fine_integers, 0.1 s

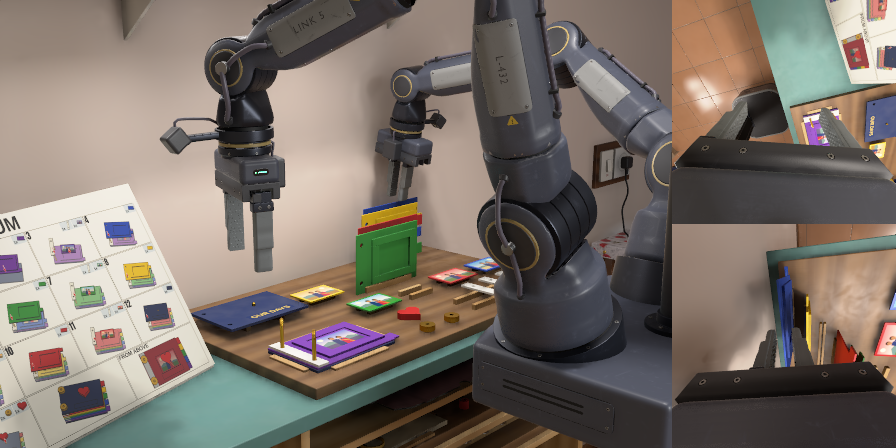R 689 -234 149, 18 0 -98, -98 -1 -18, 20. L 321 431 230, 0 0 -100, 94 -34 0, 96. Base. Camera -524 1078 519, 71 -67 -24, -69 -73 -2
68890,-23410,14896,-21353,21171,-1871,2006,32076,43113,22981,25696,18048,44,9594,0,0,0

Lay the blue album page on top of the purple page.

68968,-23389,14379,-21347,21155,-1866,2006,32061,43081,22998,25691,18045,40,9594,7,-1,-1
